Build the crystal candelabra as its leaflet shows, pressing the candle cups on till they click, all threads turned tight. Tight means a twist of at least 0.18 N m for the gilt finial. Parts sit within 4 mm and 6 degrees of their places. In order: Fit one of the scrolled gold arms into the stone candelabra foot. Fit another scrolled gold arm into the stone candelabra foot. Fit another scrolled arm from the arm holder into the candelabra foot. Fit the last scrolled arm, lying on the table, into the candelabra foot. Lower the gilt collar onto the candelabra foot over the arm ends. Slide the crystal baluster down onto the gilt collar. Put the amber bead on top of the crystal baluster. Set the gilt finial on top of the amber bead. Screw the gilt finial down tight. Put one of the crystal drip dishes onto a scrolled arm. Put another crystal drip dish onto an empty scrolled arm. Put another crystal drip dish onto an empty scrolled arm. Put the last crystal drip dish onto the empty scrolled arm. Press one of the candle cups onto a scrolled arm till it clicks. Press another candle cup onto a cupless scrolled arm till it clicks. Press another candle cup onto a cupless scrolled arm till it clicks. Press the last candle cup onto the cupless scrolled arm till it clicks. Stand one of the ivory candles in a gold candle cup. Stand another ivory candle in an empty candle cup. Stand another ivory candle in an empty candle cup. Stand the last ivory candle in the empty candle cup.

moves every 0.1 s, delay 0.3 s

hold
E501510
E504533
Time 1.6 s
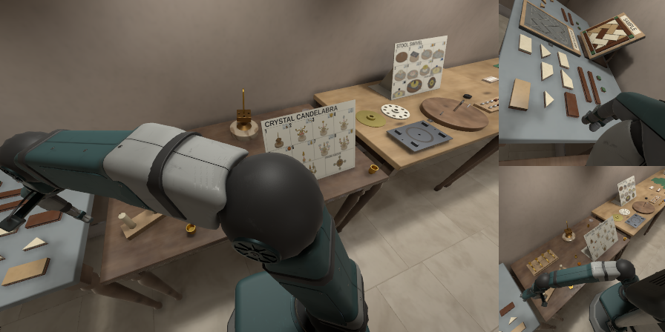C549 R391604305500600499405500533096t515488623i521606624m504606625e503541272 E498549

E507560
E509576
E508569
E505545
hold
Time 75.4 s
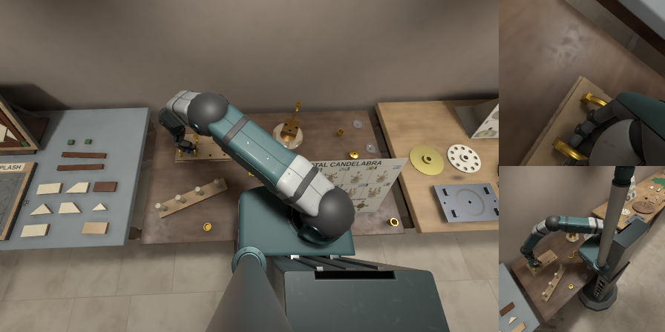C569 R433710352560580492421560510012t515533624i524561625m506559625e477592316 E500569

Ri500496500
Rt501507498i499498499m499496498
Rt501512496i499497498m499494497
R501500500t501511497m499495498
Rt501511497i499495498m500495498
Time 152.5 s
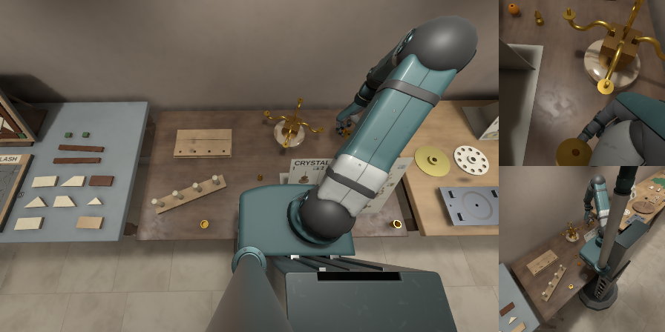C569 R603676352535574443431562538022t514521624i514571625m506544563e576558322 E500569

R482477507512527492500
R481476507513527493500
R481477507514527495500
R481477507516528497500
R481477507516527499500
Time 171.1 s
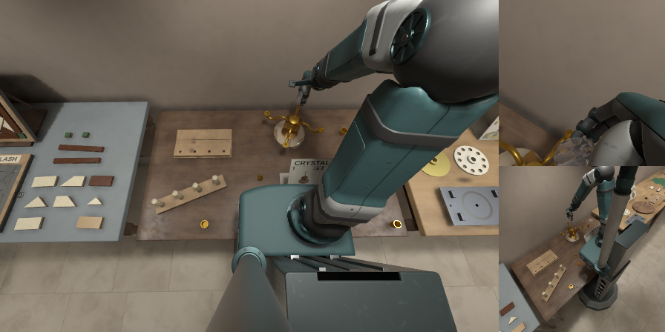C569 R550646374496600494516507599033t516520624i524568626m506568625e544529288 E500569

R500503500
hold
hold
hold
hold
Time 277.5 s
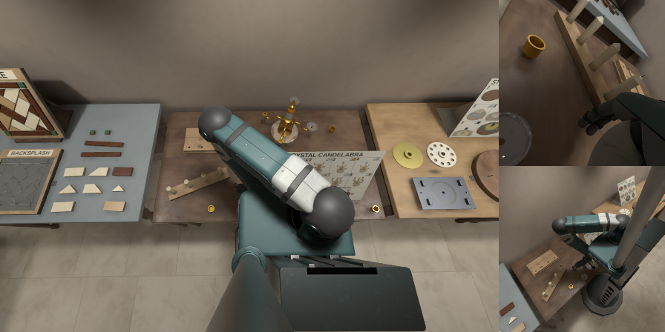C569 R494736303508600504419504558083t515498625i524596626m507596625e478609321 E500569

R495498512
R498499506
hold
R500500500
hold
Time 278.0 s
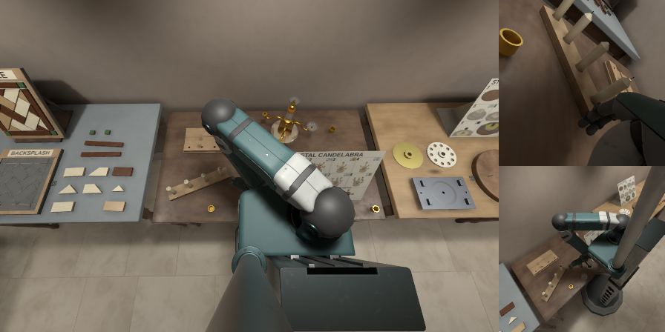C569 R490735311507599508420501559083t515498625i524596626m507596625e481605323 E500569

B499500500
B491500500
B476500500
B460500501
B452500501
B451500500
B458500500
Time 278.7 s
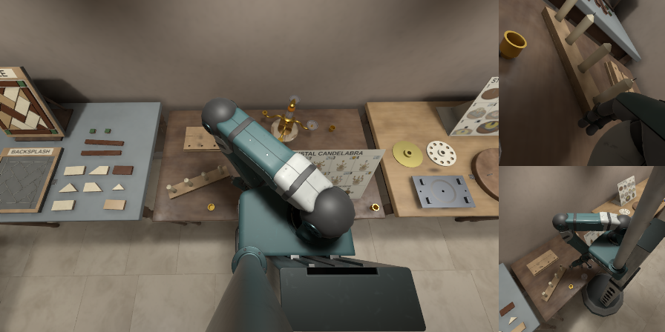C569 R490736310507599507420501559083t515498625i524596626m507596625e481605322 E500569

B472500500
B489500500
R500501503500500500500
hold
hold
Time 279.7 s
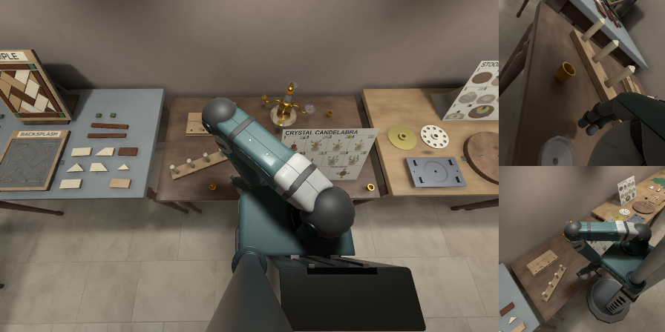C569 R490735312507599508420501559083t515498625i524596626m507596625e481605324 E500569

R501514498t500503500i500496500
R501513499t500503500i500496500m500495500
R500509500t499503500i500496500m500495500
R500505499t499503500i500496500m500495500
R499502500t500503500i500496500m500495500
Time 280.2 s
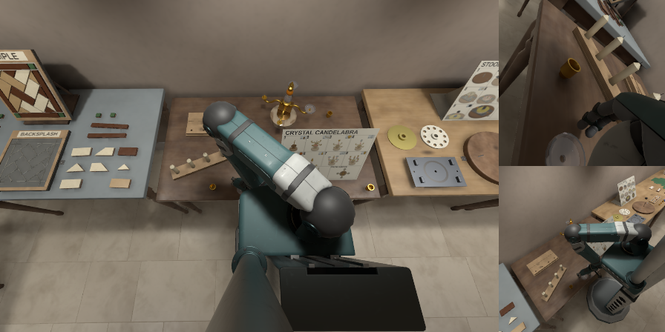C569 R490739311507599508419501559077t516501625i523593626m507592625e481610324 E500569

Ri500496500m500495500
R500500500t500503500i500496500m500495500
Rt500503500i500496500m500495500
Rt500503500i500495500m500495500
Rt500503500i500495500m500495500
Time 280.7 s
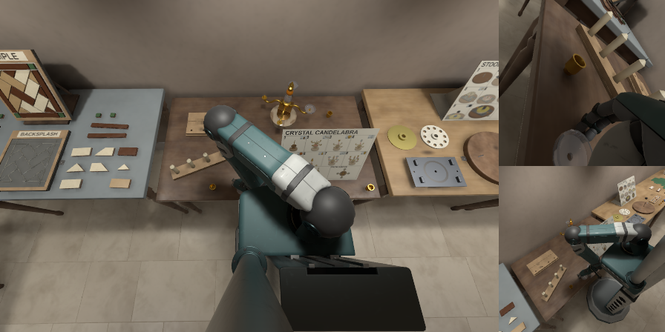C569 R490742311507599508419501559065t515505625i523586626m506584625e481612323 E500569

Rt500503500i500495500m500495500
Rt500503500i500495500m500495500
R500498500t500503500i500495500m500498500
R500496500t500499500i500495500m500500499
R500492500t500503500i500499500m500498499
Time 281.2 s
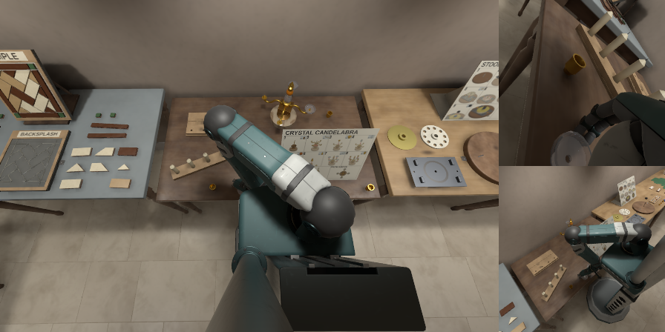C569 R490742311507599508419501559055t515509625i523580626m506577626e481613323 E500569

R500488500t500509499i500498499m500495498
R500487500t501515499i500496499m500493499
R500489500i500495499
R500493499t500514499i499493499m500492499
Ri499492499m500491498
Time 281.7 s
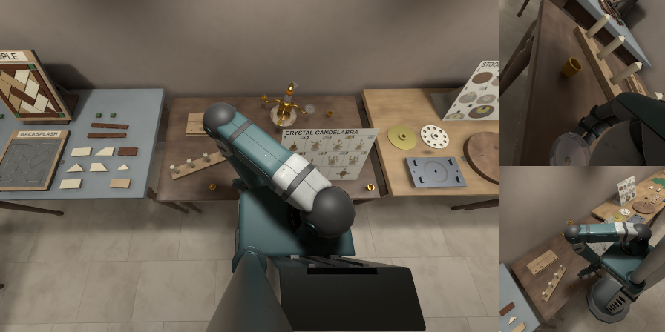C569 R490739311507599508419501559052t515509625i524577626m506575625e481609323 E500569

R500500500
hold
R501499501
R504496506500503500500
R508492513500506501500
R513487524500510500500
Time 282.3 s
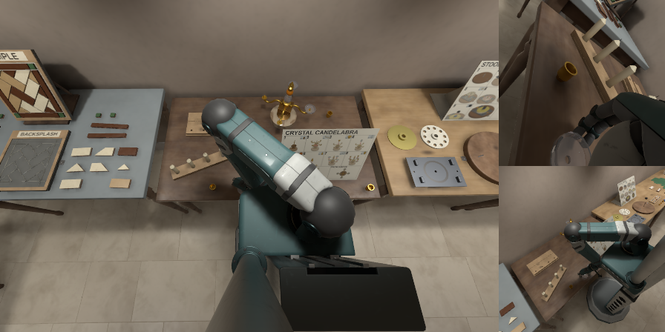C569 R490736311507599508419501559050t515510625i524576625m507574625e481606323 E500569

R515483534500513500500
R514479542501513500500
R512477546501513500500
R512476548500512499500
R512476548500511499500
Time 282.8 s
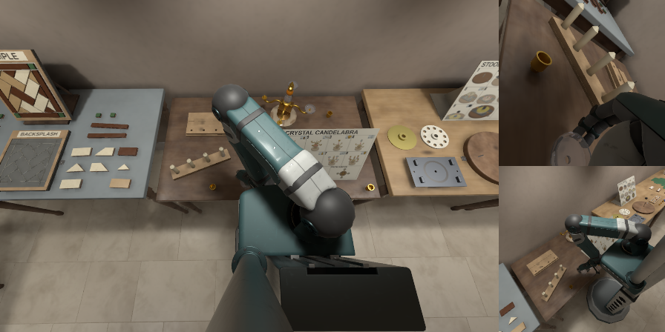C569 R494732318507599507427500568050t515510625i524576625m507574625e490599331 E500569

R514475548501510499500
R516475547501509499500
R519475545501509499500t501515499
R522476544501510500500
R526477542500510500500
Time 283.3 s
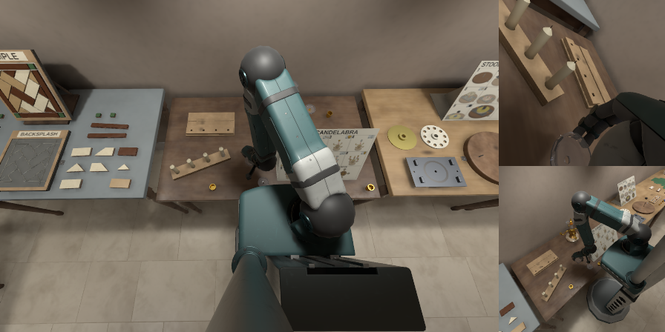C569 R501718345509599506445500583050t515510625i524576625m507574625e508579336 E500569

R530478540500510499500
R534480538500510499500
R538482537501510499500
R540487536501510499500
R541492535500510499500
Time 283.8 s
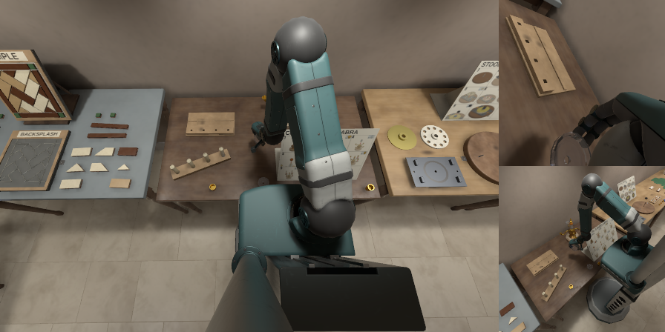C569 R513705368511599504461500592050t515510625i524576625m507574625e524565334 E500569

R537499533500509500500
R531505530501507500500
R521510522501504500500
R511511513500502500500
R505507506500501500500
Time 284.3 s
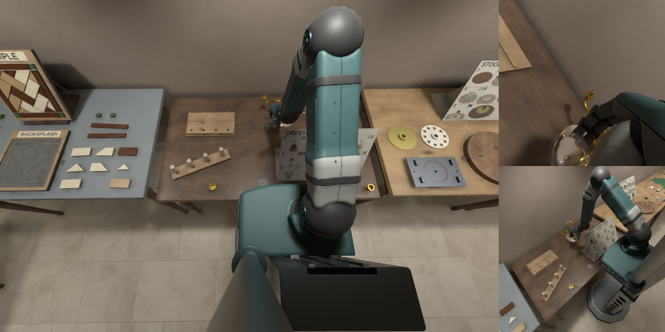C569 R533700386512599502478501598050t515510625i524576625m507574625e538562334 E500569

hold
hold
hold
R500503498503500500500
R499505497505499500500
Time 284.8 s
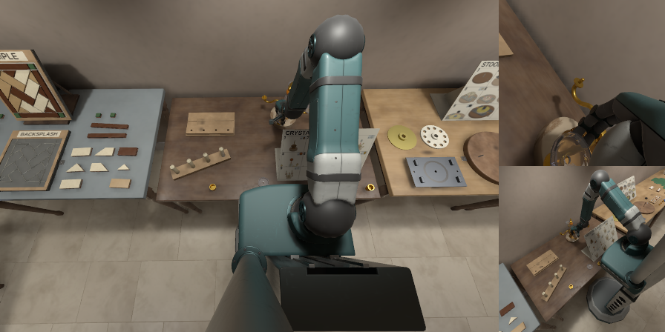C569 R539704393513599502483500599050t515510625i524576625m507574625e541567337 E500569

R499505498
R500503500
R500503500500500500500
R500503500
hold
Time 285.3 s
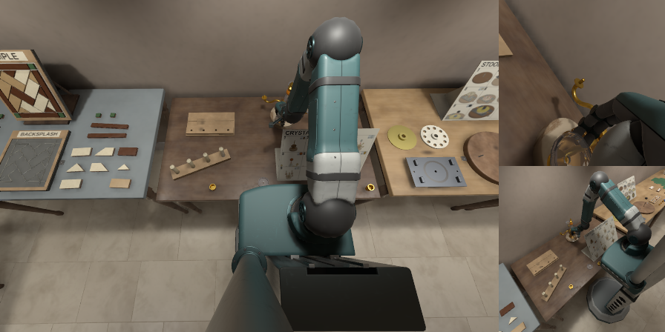C569 R539705392513599506482496598050t515510625i524576625m507574625e541569338 E500569

hold
hold
R500503500
R500506500499499499500
R500507500499498499500
R500507500499498499500
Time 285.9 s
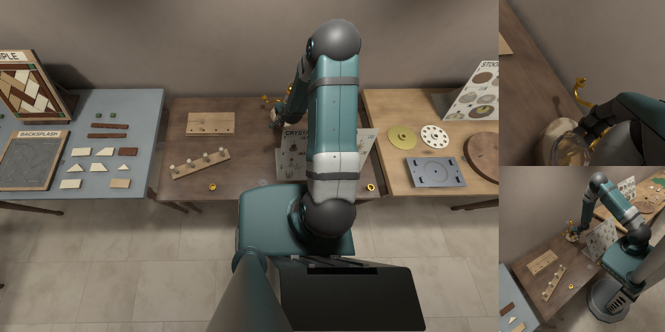C569 R539706393513599506482496598050t515510625i524576625m507574625e541570339 E500569

hold
hold
R500500500500500500500
hold
hold
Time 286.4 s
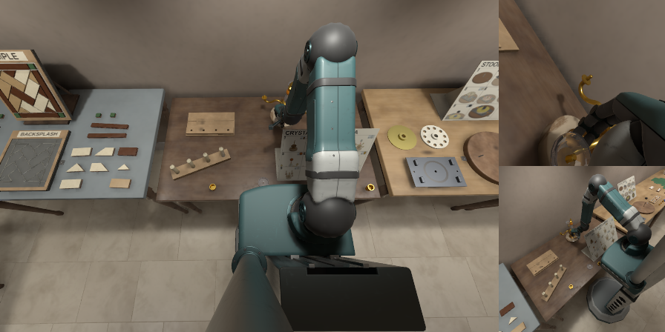C569 R539709393514599505480498598050t516510625i524576625m507574625e541572340 E500569

Rt501511499i499495499m500493498
Rt500504500i500498500m500498500
Rt500499500i500501500m500501500
Rt500497500i500503500m500504500
Rt500495500i500505500m500505500
Rt500484499i500520499m500522499
Rt500488500i500518500m500519500
Rt500494500i500513500
Rt500501500m500504500
hold
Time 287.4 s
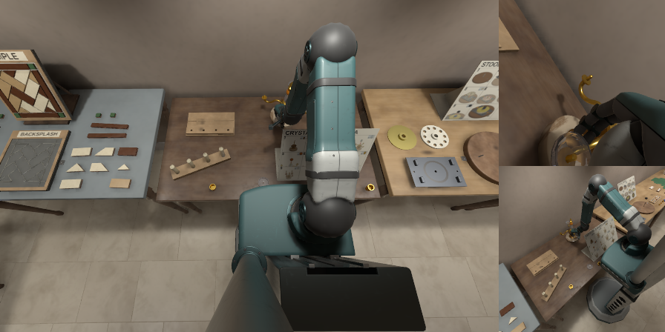C569 R539710393514599505480498598065t516503625i524583625m507582626e541572340 E500569

Rt499502500
hold
R500498500
R500492499
R498485498
R490485492500498500500
R480488484500496501500
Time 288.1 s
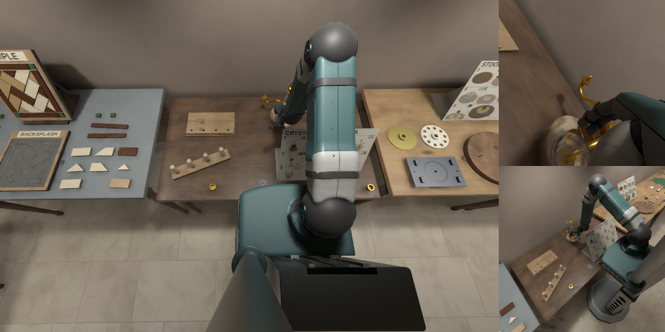C569 R539709393514599505480498598083t515498624i524596625m507596625e541572340 E500569

R470491476499495502500
R465495469499495503500
R466502462499495503500
R470510457498495503500
R477517454498497503500
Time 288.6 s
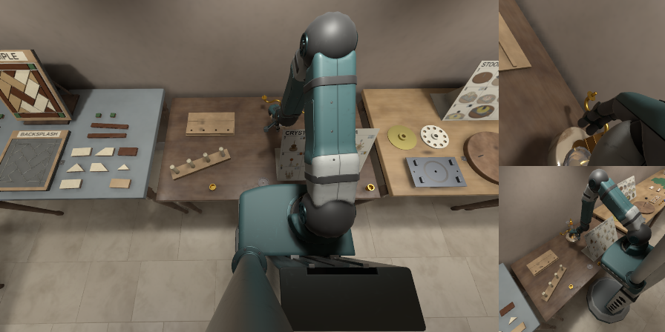C569 R531703386513599506475498597083t515498625i524596625m507596625e537565336 E500569

R484523453498499504500
R490527453498500504500
R494529453498500503500
R498530454498501503500
R501531454498501503500
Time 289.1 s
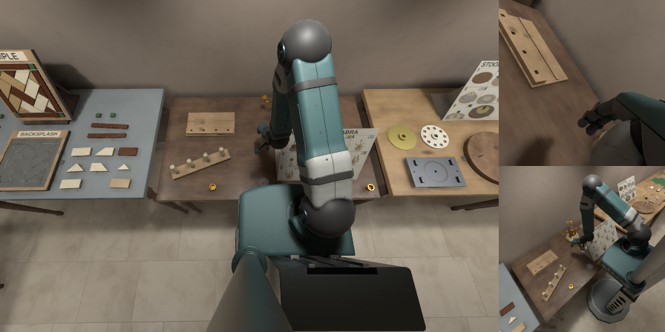C569 R517710361506600504469498595083t515498625i524596625m507596625e526568337 E500569

R503531454498501503500
R504529454
R505526456499499501500
R504521460500498501500
R502515470500497500500
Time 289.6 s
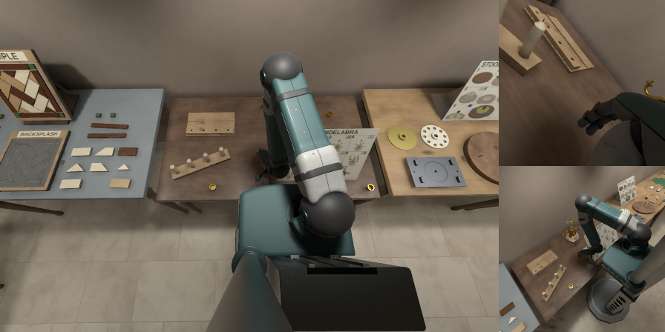C569 R517726336501600501471500596083t515498625i524596625m507596625e519590344 E500569

R501510480500497500500
R500505490
hold
hold
R499506500t500504500i500495500m500495500
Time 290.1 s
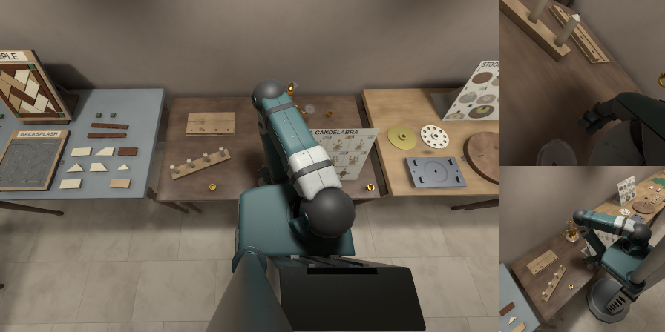C569 R518735321500600500467500594083t515498625i524596625m507596625e514611345 E500569

R499512499
R499514499t500504500i500495500
R500513500t500504500i500495500m500495500
R500510499t500504500i500495500m500495500
R500506500t500504500i500495500m500495500
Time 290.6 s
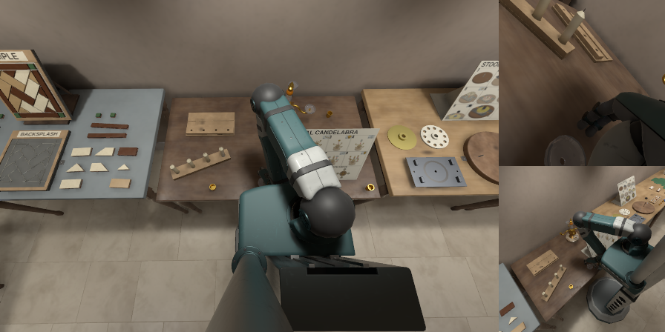C569 R518739320500600500466500594076t515501625i524592625m507592625e513615344 E500569

Rt500504500i500495500m500495500
Rt500504500i500495500m500495500
Rt500504500i500495500m500495500
Rt500504500i500495500m500495500
Rt500504500i500495500m500495500
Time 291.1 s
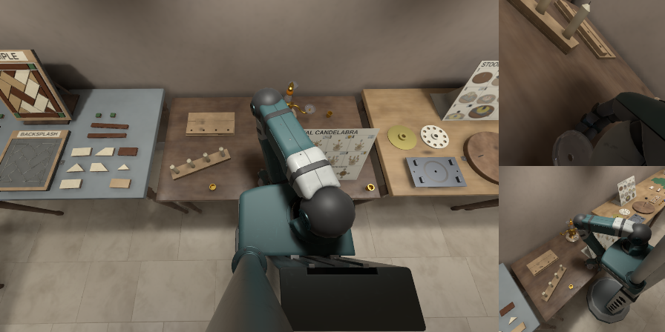C569 R518742320500600500466500594063t515506625i524585625m507585625e513619344 E500569

Rt500504500i500495500m500495500
Rt500504500i500495500m500495500
Rt500500499i500499500m500499500
R500498500t500505500i500498500m500498499
R500496500t501511499i499496499m500496498
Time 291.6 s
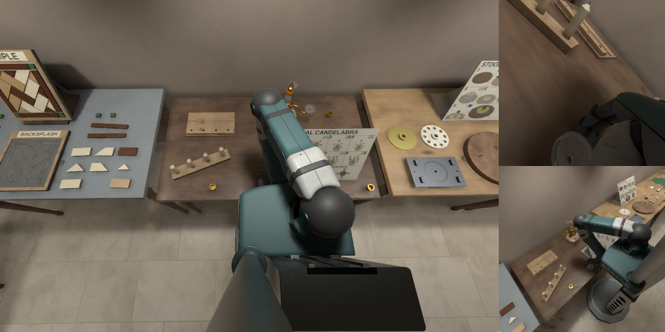C569 R518742320500600500466500594052t515511625i524578625m507578626e513619344 E500569

R499490501t501515499i499494499m500494498
R499485504
R496486514t501515499i499493499m499493499
R494489524
R492487536500502500500
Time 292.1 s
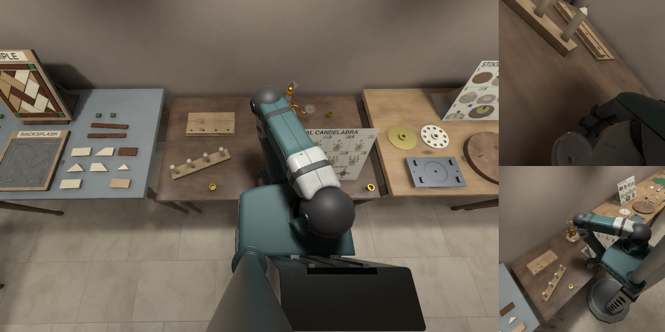C569 R517739320500600500466500594050t515512624i524577625m507577625e513617344 E500569

R491483544500503500500
R492479547500503500500
R494477548500503500500
R495476548500503500500
R496475548500503500500
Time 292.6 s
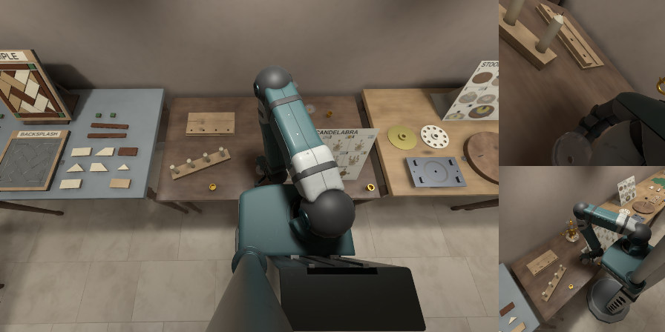C569 R514733334500600500469500595050t515512625i524577625m506577625e515600344 E500569

R498475548500503500500t500514498
R499475549500503500500
R500476548501503500500
R501476549501503500500
R502477548500503500500
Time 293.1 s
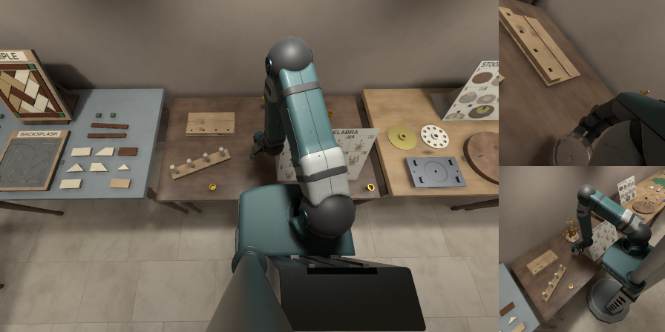C569 R512719363500600500475500597050t515512625i524577625m506577625e521579341 E500569

R504477549500503500500
R505479550500504500500
R506481551500504500500
R508484551501503500500
R509487551501503500500
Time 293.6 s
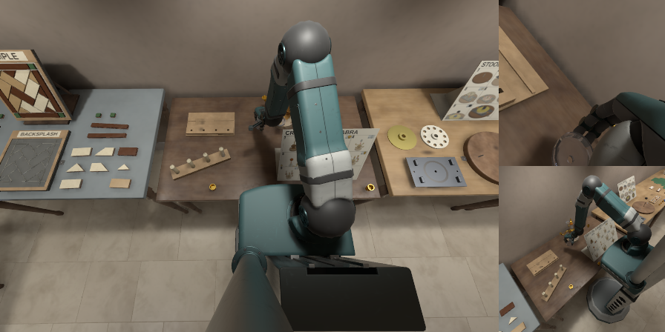C569 R513706389500600500480500598050t515512624i524577625m506577625e527569337 E500569

R511492551501504500500
R512496551500504500500
R512502547500503500500
R510506540501502500500t499514498m501493498
R507510527
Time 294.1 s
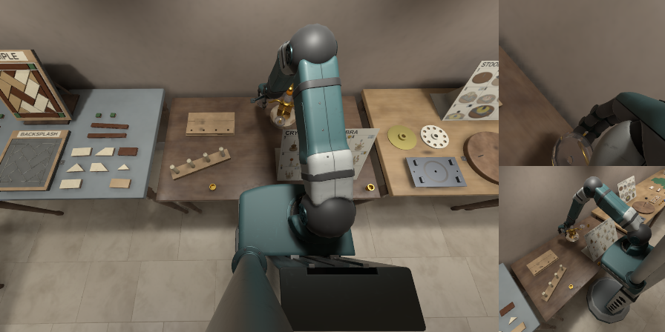C569 R518700416500600500487500599050t515512624i524577625m506577625e531572340 E500569

R504511515501501500500
R502507507
hold
hold
hold
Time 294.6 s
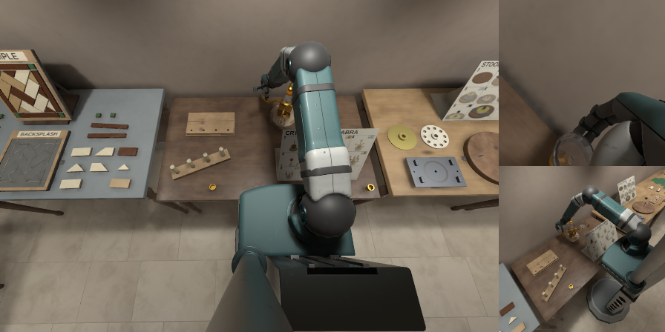C569 R521704432500600500490500600050t514512624i524577625m507577625e534585345 E500569

R498502501500498499500t502514499
R496504502499496498500
R497504502
R499503501
R500502500
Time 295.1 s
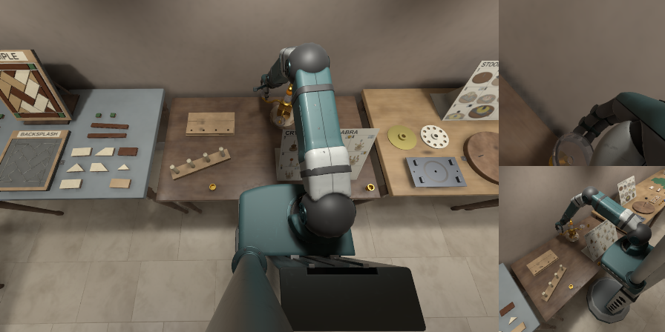C569 R521704433501600500489500599050t514512624i524577625m507577625e534586345 E500569

R500502500
R500503500
R500503500
hold
R500500500500500500500
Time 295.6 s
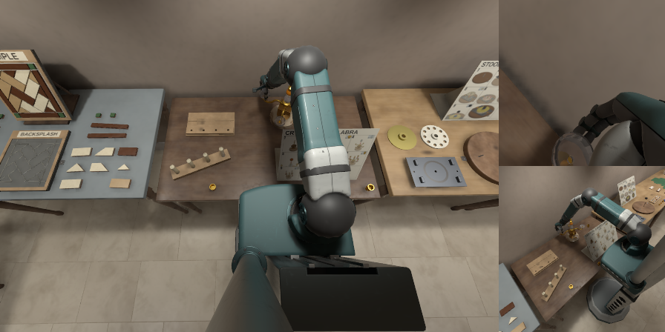C569 R520706433502600499487501599050t514512624i524577625m507577625e533588346 E500569

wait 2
R501503499
R501506499499501500500
R501507500499501501500
R501507500499501501500
hold
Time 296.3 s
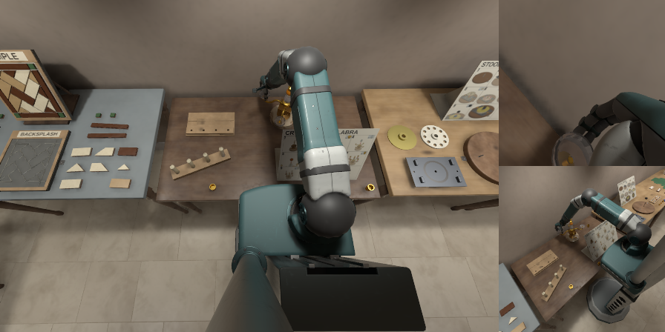C569 R520707433502600499487501599050t514512624i524577625m507577625e533589346 E500569

R500501500
hold
hold
Rt501507500i500497500m500496500
Rt500501500i500500501m500499500
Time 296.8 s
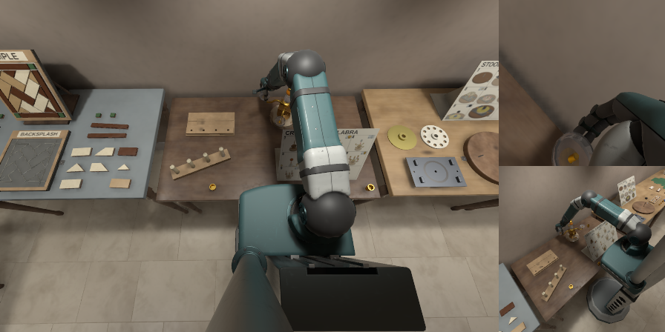C569 R521710433501600498489502599050t514512624i524577625m507577625e533591347 E500569

Rt500498500i500502500m500502500
Rt500496500i500504500m500504500
R500500500t500492500i500511500m500511500
Ri500510500
Rt501497500
Ri500502500m500502500
hold
Rt500501500
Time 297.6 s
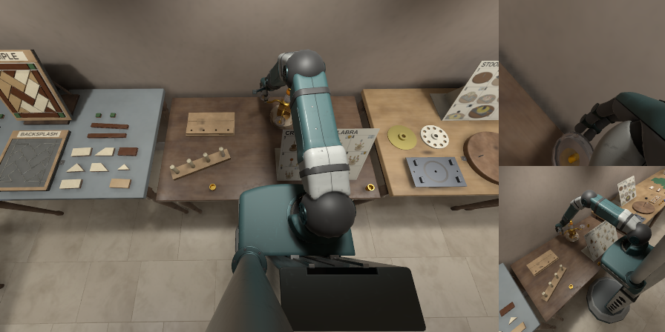C569 R521710433501600498489502599067t514505624i524587626m507587625e533591347 E500569

R500498500
R500495500
R500493500
R500492500
R501494500
hold
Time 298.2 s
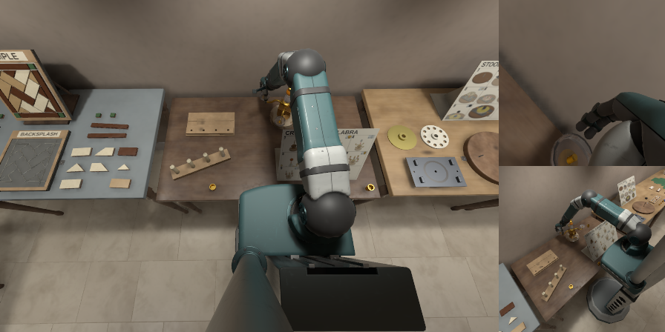C569 R521708433501600498489502599069t515505624i524589626m507589625e533591346 E500569

hold
hold
R498494494t500505500i500497500m500495500
R495488486
R490485474500498500500i500497500m500495500
R486487463500497500500t500504500i500496500m500497500
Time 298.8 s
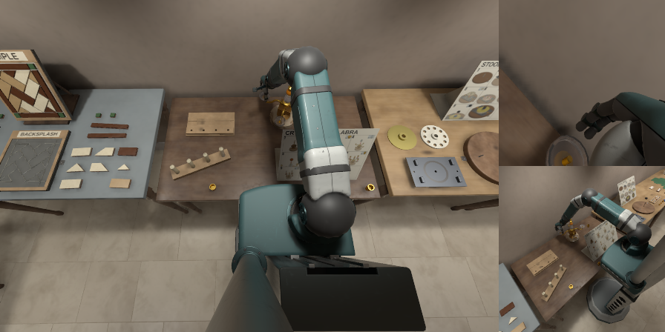C569 R521706433501600498489502599069t515505624i524589626m507589625e533589346 E500569

R483490455500497501500
R481493450499498502500t500499500i500501500
R480498449499497502500t500504500i500500499m500497500
R480502449500497502500t500499500i500501500m500499500
R479506449500496502500t500505500i500497500m500498500
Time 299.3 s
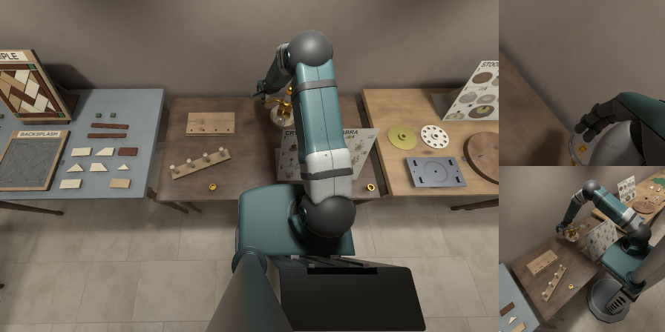C569 R515700418500600499485501599057t515511624i524584626m507583625e530575341 E500569

R479508449499496502500t500499500m500501500
R479511450499496502500
R478513452499495502500
R477516452499494502500t500499500
R476517452499493502500
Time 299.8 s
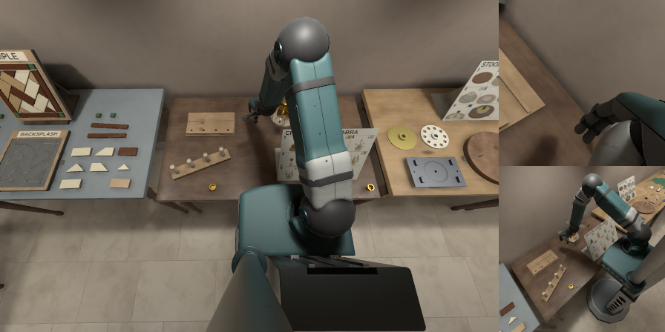C569 R504701390497600499479501598053t515513625i524583626m507581625e523566334 E500569

R476518453499493502500
R475519454499492502500
R474520455499491502500
R473520455499491502500
R471519455499490502500
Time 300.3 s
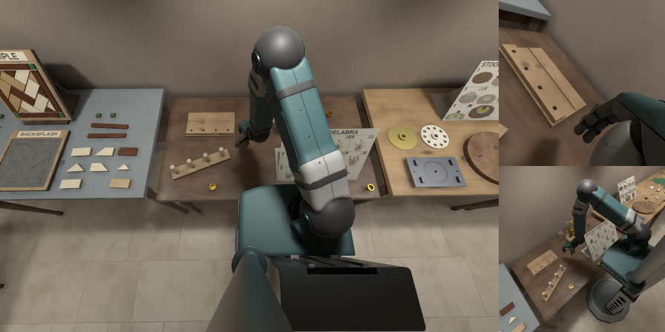C569 R492710365494600497468501595055t515512624i524582626m507582625e512570333 E500569

R470518456499489502500
R468518457499489502500
R467517457499488503500
R466515457499487502500
R465514459499487502500
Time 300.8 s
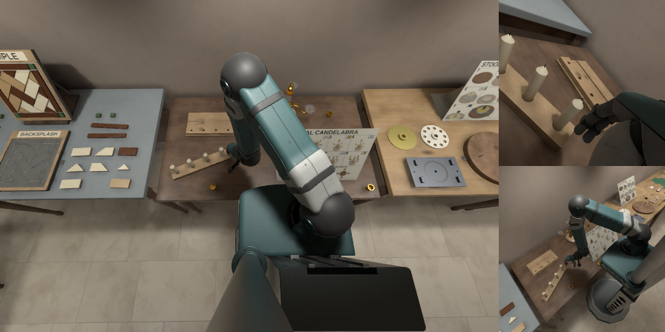C569 R478720342492600495452500588055t515512624i524582626m507582625e495580328 E500569

R465512462499488502500
R469510467499489501500
R476508475499491500500
R484507483500494500500
R492504492
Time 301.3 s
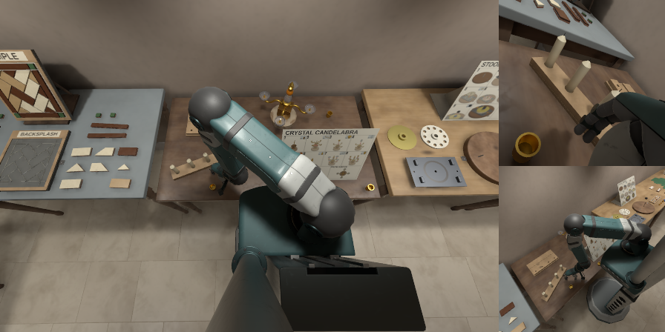C569 R460728321490599491433500574055t515512624i524582626m507582625e477589315 E500569

hold
hold
R500499499500500500500
R500501499t500505500i500495500m500495500
R500507500
R500513500i500495500m500495500
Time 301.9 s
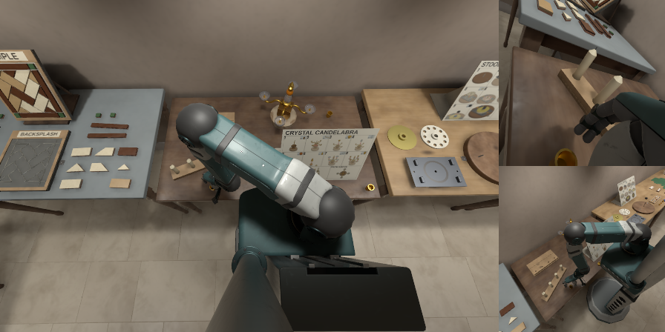C569 R453731313491599490426500568055t515512624i524582626m507582625e471592308 E500569

R500515500t500504500i500494500m500495500
R500515500t500504500i500494500m500495500
R500511500t500504500i500494500m500495500
R501506500t500504500i500494500m500495500
R500502500t500504500i500494500m500495500
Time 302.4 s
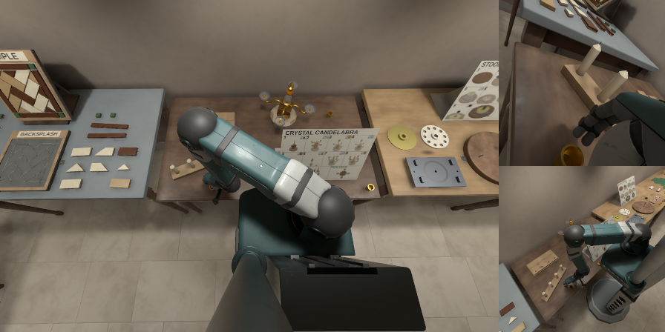C569 R453735313491599490426500568046t515516625i524577626m507577625e470597309 E500569

R500501500t500505500i500494500m500495500
Rt500505500i500494500m500495500
Rt500505500i500494500m500495500
Rt500505500i500494500m500494500
Rt499500500i500498500m500497500
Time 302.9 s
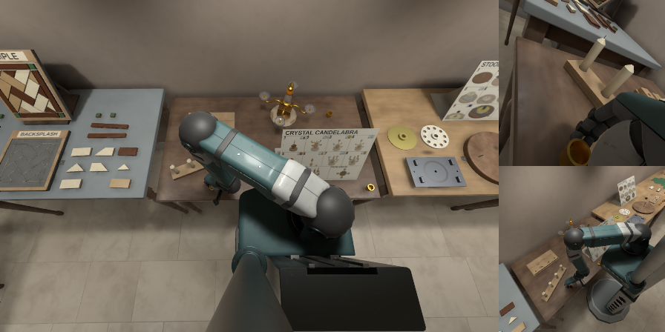C569 R453739313491599490426500568031t516522625i524567626m507569625e470600309 E500569

Rt501513497i499494498m499495498
Rt502525492i498489496m499490495
R500498500t504535487i497484494m499486493
R500496500t503532487
R501493500t504533487i497482493m499485493
